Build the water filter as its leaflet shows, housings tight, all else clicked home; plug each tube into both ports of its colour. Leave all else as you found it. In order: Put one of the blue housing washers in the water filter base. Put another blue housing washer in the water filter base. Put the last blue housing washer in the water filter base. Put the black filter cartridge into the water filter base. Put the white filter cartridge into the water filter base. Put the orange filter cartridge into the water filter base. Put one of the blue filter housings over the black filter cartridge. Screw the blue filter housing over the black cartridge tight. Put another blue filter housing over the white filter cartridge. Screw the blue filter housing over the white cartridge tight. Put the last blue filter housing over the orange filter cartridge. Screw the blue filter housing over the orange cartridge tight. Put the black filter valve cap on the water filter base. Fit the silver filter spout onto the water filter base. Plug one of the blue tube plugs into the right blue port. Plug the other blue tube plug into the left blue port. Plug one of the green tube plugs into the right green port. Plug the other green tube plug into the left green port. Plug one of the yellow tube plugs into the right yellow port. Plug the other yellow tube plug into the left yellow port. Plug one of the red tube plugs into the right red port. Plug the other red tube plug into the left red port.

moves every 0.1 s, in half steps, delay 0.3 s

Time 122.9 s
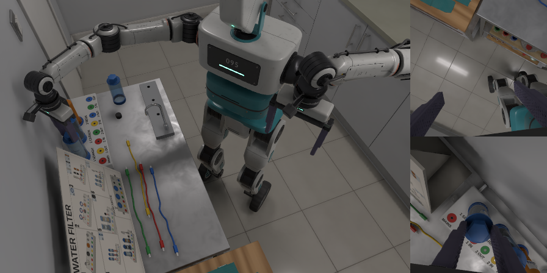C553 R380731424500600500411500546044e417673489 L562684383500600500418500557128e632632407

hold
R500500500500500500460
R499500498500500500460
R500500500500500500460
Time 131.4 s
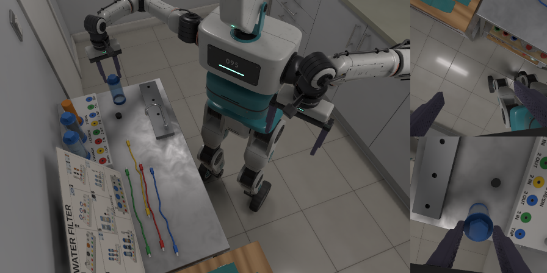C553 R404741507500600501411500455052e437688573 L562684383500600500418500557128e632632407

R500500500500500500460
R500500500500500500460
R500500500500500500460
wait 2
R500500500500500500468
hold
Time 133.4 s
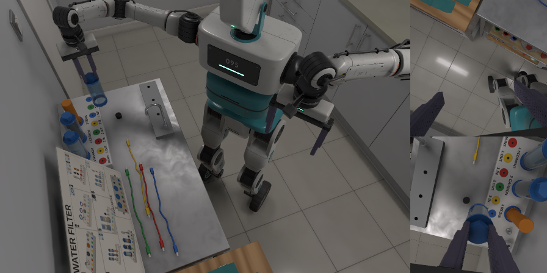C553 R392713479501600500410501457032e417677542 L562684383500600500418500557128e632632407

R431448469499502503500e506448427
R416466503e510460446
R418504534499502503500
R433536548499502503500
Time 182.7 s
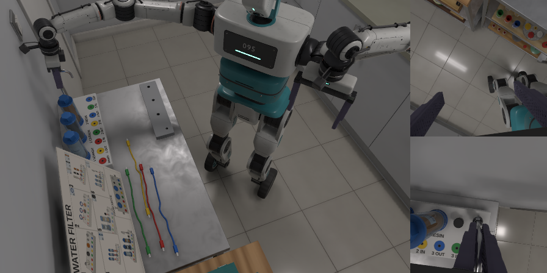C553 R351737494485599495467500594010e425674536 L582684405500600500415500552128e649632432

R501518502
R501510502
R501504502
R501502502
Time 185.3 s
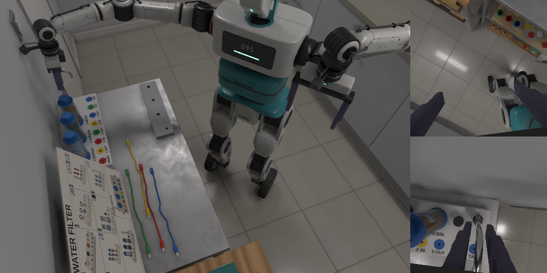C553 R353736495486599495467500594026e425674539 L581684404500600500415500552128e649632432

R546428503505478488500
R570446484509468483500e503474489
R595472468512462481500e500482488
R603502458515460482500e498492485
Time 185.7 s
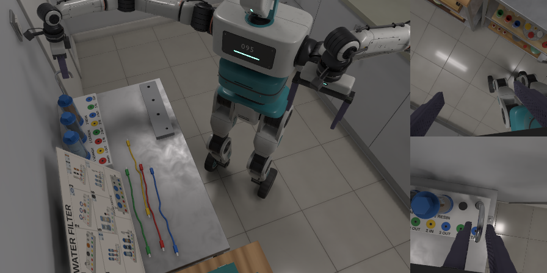C553 R362722498488599495463500593023e426671548 L581684404500600500415500552128e649632432

R600526453515460482500e497498479
R589548454515460482500e495502473
R580566455518460483500
R571578456519460484500
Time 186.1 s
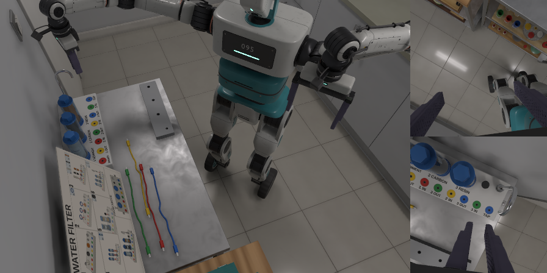C553 R380715492500600502440498580022e427668546 L581684404500600500415500552128e649632432

R563584458517460485500
R558586461515462486500
R551580465513466487500
R532550479508480493500
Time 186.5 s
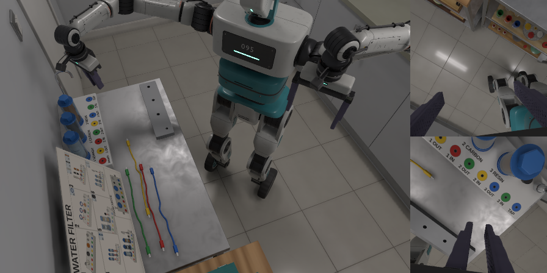C553 R398728482509598517418497557022e426669538 L581684404500600500415500552128e649632432

hold
R500500500
hold
R500500500500500500500
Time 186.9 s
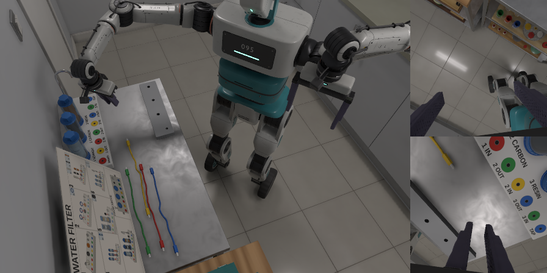C553 R409744475511595530407500536022e425673526 L581684404500600500415500552128e649632432

hold
R500500500 B500500503
B500500511
B500500523
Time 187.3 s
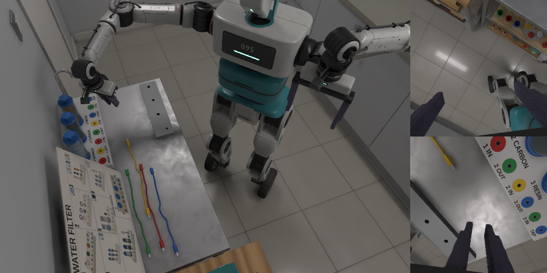C553 R409744475511595529407500536022e425673527 L581684404500600500415500552128e649632432

R501500497 L502500499 B500500535
B500500547
L503500501 B500500556
B500500563
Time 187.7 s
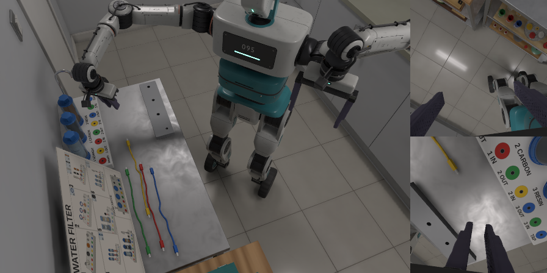C553 R410744470510595530406500533022e425673522 L585684405500600500413500549128e652632435

R502500499 B500500569
B500500574
R499500498500498500500 B500500576
B500500575
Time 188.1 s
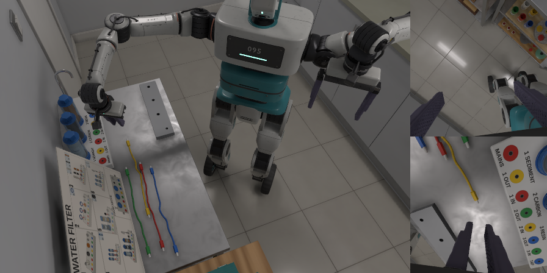C553 R419744446505595531401500517022e425673499 L602684411500600500406500534128e664632451

R500500500 B500500573
B500500569
B500500563
B500500555
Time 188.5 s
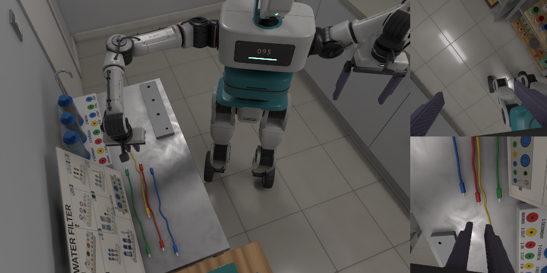C553 R438744415498595532400500493022e432673468 L624684423500600500401500512128e675633477

R498500501 B500500545
B500500535
R498500501 B500500523
R498500501 L499500498 B500500511
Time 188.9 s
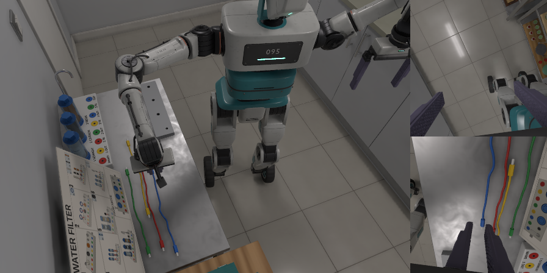C553 R460744393491595531404500473022e443673444 L641684438500600500400500492128e680633500

R497500502500502500500 B504500502
B514500499
B527500500
B539500501
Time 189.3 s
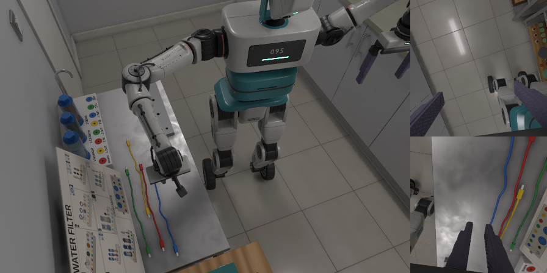C553 R469744386489595530406500466022e448673435 L646684444500600500401500484128e680632509

B548500500
B555500500
L499500498 B561500500
B563500501
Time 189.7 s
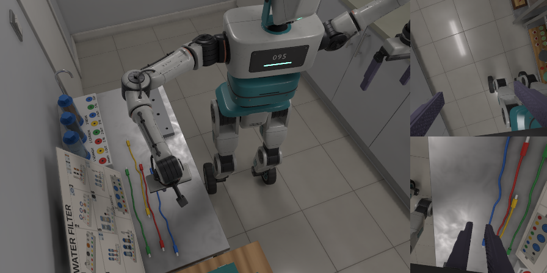C553 R471744376489595530406500467022e450673425 L648684434500600500401500484128e682632499

B563500500
B560500500
B554500500
B546500501
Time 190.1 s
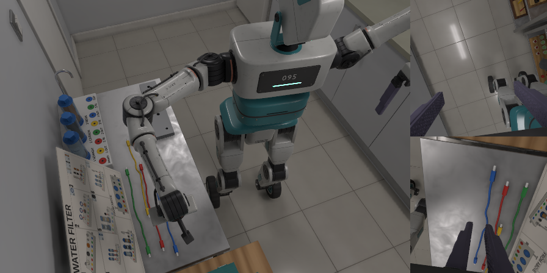C553 R475744350489595530406500467022e454673399 L652684408500600500401500484128e686632473

B537500500
B526500500
B513500500
B503500498
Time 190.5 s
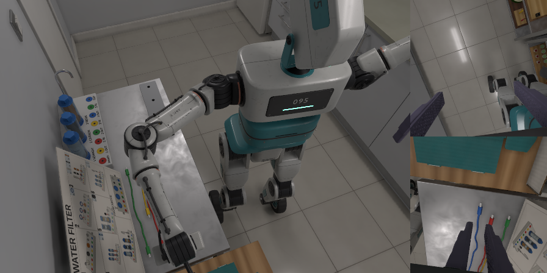C553 R479744325489595530406500467022e458673375 L656684383500600500401500484128e690632449

B499500490
B499500480
B500500469
R497502499 L498500497 B501500459
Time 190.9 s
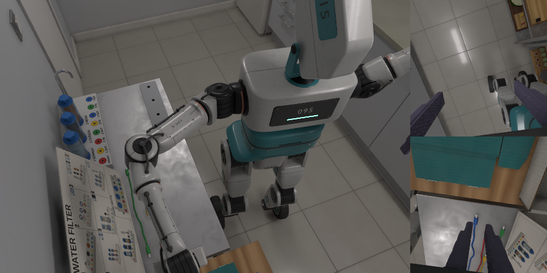C553 R480744318489595530406500467022e459673368 L657684376500600500401500485128e691632441

L497500499 B501500449
R498500501 B500500442
B500500435
B500500430
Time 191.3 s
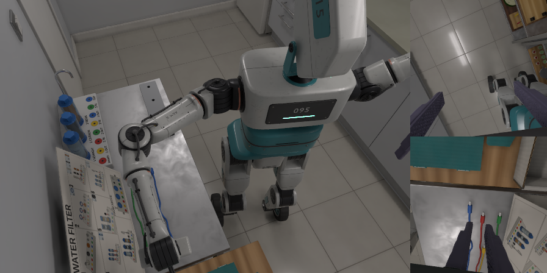C553 R469744328492595531403500475022e453673379 L650684369500600500400500493128e690632431

R498500501 B500500426
L499500498 B500500423
B500500422
B500500423
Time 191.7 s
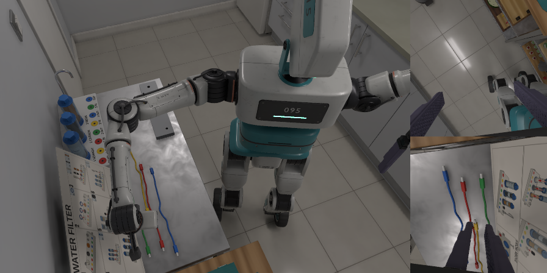C553 R448744350498595532400500495022e442673403 L634684355500600500401500513128e685632408

B500500425
B500500428
B500500433
B500500440
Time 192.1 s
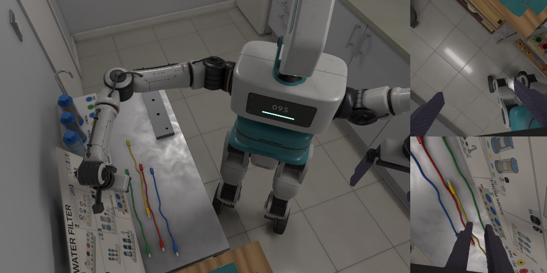C553 R428744382506595531402500519022e435673435 L610684342501600500407500536128e672632382

R502500499500500500500 B500500448
L503500501 B500500456
B500500465
B500500475
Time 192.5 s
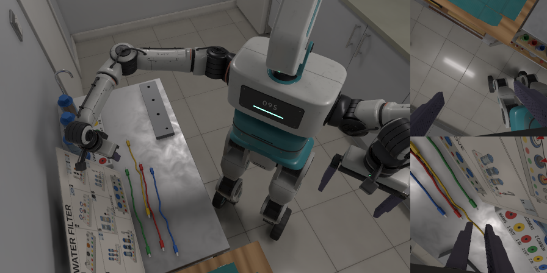C553 R418744413512595529408500539022e436673463 L588684336501600500416501555128e657632362

R501500497 B500500486
L502500499
hold
hold
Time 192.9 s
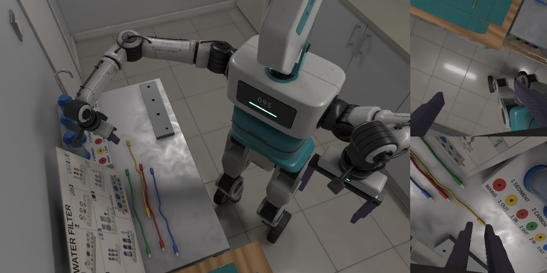C553 R416744430515595527413500549022e439673478 L576684335501600500423501564128e648632353

R500500500
hold
hold
R530516480510482497500
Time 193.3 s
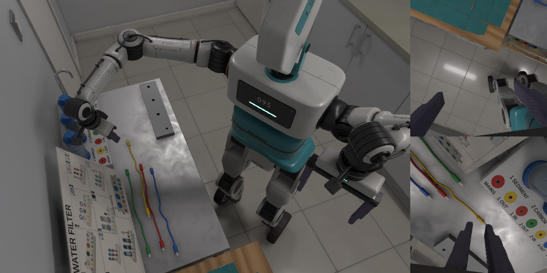C553 R416744431515595527413500549022e440673479 L576684335500600500423500564128e647632352

R559530458518462492500
R569536448523454491500
R567536449524456493500
R567536452525456495500e517510399
R567534452524456497500
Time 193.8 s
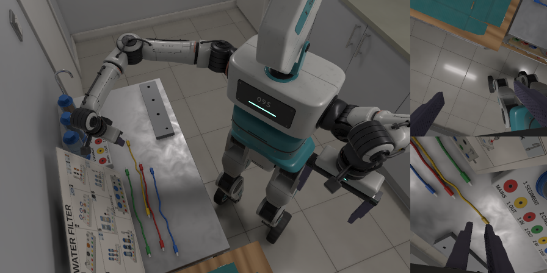C553 R422748426514592536407500537022e439674472 L576684335500600500424500564128e647632352

R565534448522456498500
R565536448523456500500e545518392
R562534447523458503500e558514389
R557530450521460504500e562522403
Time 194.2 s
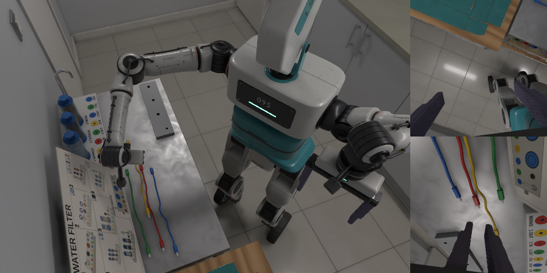C553 R437755415501583556400499503022e443677450 L576684335500600500424500564128e647632352

R536520470513474502500e541518443
hold
hold
R498500501
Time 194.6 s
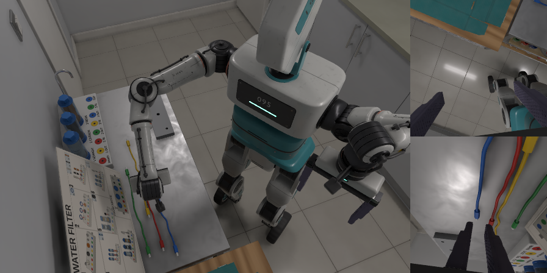C553 R451763404480572567404500471022e455682426 L576684335500600500423500564128e647632352

R498502501
R495516515
R490532531498502501500
R488538535
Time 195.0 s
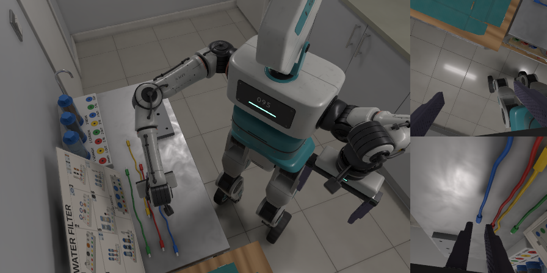C553 R452764403477571567406501467022e457683424 L575684335500600500424500564128e647632352

R489536532
R492524521
R496510509
R499502503
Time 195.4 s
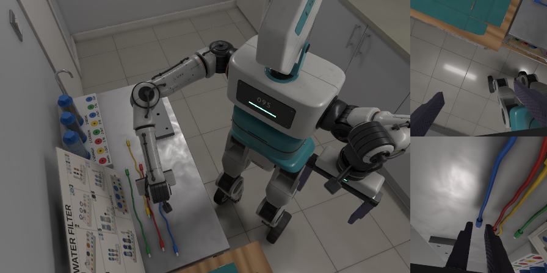C553 R450769408477571567405500468022e454685428 L576684335500600500424500564128e647632352

hold
R500500500500500500478
hold
hold
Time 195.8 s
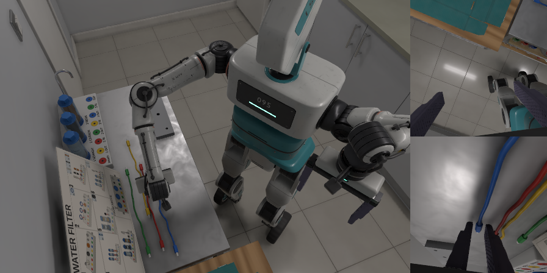C553 R449773411477571566405500468022e452686430 L576684335500600500424500564128e647632352

R500500500
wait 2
R483476526487498501500
R465454551470496501500
R459454564459496501500e439430649
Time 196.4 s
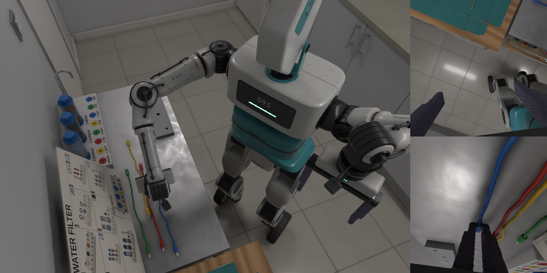C553 R449773411477571566405500468011e452686430 L576684335500600500424500564128e647632352

R457466569456496505500e457446667
R456476570454498509500e477470681
R457480572455502510500
R457482569455506510500
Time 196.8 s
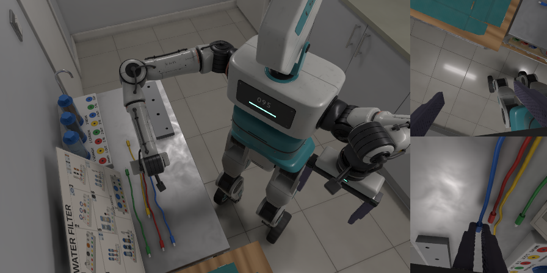C553 R443765420475583551406492466011e443676451 L576683335500600500424500564128e647632352

R458486567458508511500
R460490563459510513500
R460492563459512513500
R457492565458516511500e615564644
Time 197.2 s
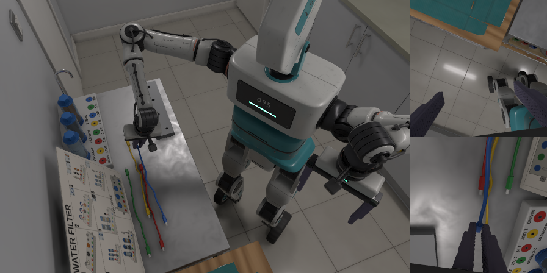C553 R433760435469593519407474473011e442674493 L576684335500600500424500564128e647632352

R453492570456520512500
R450492573456524512500
R452492568455526510500e632546571
R451494566457530507500e616546548
